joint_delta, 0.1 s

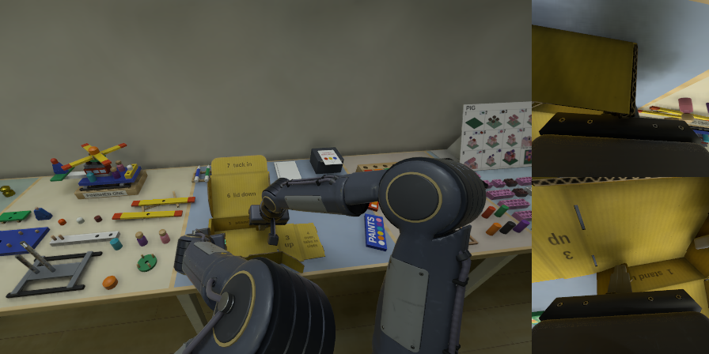R joints -19 34 2 100 -31 34 40, 525 -51 40, 34 17 -92, -5 99 17, 0. L joints -75 64 -78 125 -68 -28 105, 495 113 27, 68 -1 -74, -4 100 -6, 11. Torso joints 347. Base. Camera 55 -11 613, 78 -9 -61, -11 -99 0

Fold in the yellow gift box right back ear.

R493469500534504510506501 L495558500519584462427499 T499 B500500500
